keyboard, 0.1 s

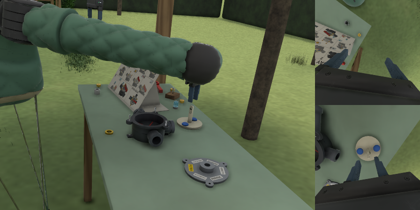R 206 462 1324, -1 100 0, 57 1 82, 40. L -344 219 1829, 0 100 0, -61 0 79, 110. Base. Camera 596, 3 36 93, 100 -9 0

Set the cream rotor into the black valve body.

R> f2
